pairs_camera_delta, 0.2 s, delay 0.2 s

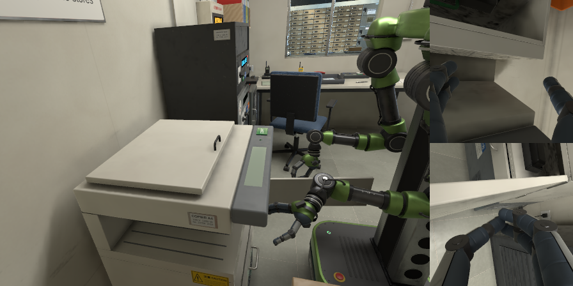R 419 182 1192, -65 76 7, -76 -64 -4, 0, tips 0 -4 144, 12 5 146, -12 5 146. L 189 277 775, -91 41 8, 11 43 -89, 116, tips 0 67 146, 12 -66 147, -12 -65 147. Camera 1323, -7 -90 -44

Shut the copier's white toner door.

R: position x=-1 y=+6 z=-12 thumb thumb_x=+0 thumb_y=+0 thumb_z=+0 index index_x=+0 index_y=-1 index_z=+0 middle middle_x=+0 middle_y=-1 middle_z=+0 | L: grip=-10 thumb thumb_x=+0 thumb_y=-5 thumb_z=+0 index index_x=+0 index_y=+4 index_z=+0 middle middle_x=+0 middle_y=+5 middle_z=+0
